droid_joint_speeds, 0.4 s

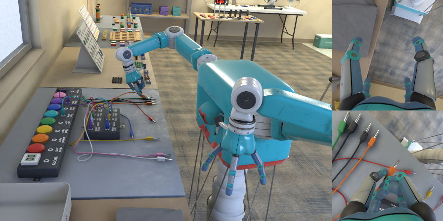R joints 77 96 -81 105 113 -96 -56, 330 -467 878, -39 6 -92, 19 98 -1, 7, tips 0 -7 126, -12 0 96, 0 14 123, 18 0 75. L joints 94 129 -68 131 -59 100 -94, 234 458 1025, 0 0 -100, -50 -87 0, 126, tips 0 73 123, 73 0 123, 0 -73 123, -73 0 123. Torso joints 342. Base. Camera 577 1105 1506, -22 -89 -41, -98 21 6

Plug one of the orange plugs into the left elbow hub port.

[0.12, 0.11, 0.18, 0.35, -0.36, 0.33, 0.16, 1.00, 0.000, 0.000, 0.000, 0.000, 0.000, 0.000, 0.000, 0.000, 0.000, 0.000, 0.000, 0.000, 0.00, 0.00, 0.00, 0.00, 0.00, 0.00, 0.00, 0.00, 0.000, 0.000, 0.000, 0.000, 0.000, 0.000, 0.000, 0.000, 0.000, 0.000, 0.000, 0.000, 0.000, 0.000, 0.000, 0.000]
